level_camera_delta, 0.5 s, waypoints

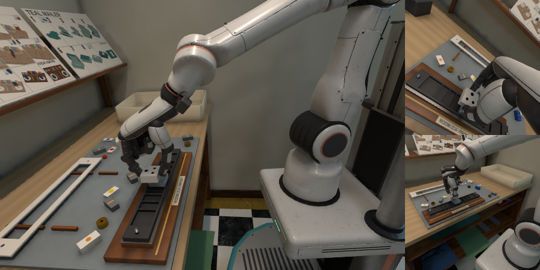R -153 317 452, 0 100 1, -100 0 6, 22, tips 21 37 176, 22 96 178, 9 64 89, -14 61 79, -31 59 72. Base. Camera 429, -3 45 89, 100 6 0

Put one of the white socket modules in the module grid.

R499509399499503499485t501518496i502482496m500500500r500500500l501500500
